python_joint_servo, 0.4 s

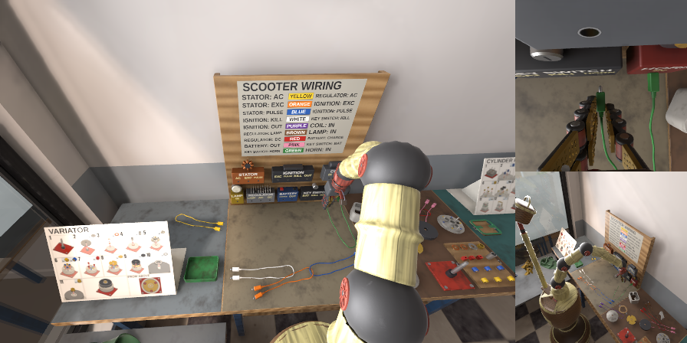R joints 33 22 24 88 8 34 -28, 595 -344 94, 21 -4 -98, -21 -98 0, 11. Torso joints 212. Base. Camera 59 165 864, 73 -20 -65, -27 -96 0
arm.servo_j([0.582, 0.390, 0.416, 1.535, 0.146, 0.598, -0.484])
arm.gripper.move(0.011)
torso.move(0.212)
base.move(0.000, 0.000, 0.000)

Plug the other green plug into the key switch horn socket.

arm.servo_j([0.574, 0.430, 0.401, 1.483, 0.153, 0.617, -0.499])
arm.gripper.move(0.000)
